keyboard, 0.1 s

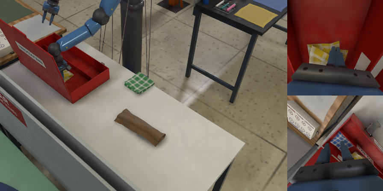R -595 1095 1693, -39 89 -25, 89 43 12, 35. L -470 1275 1351, -1 100 -1, -71 -1 -71, 2. Base. Camera 1305, 2 72 69, 100 -3 0

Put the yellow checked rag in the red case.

L> d1 f1 w1 q1 x2
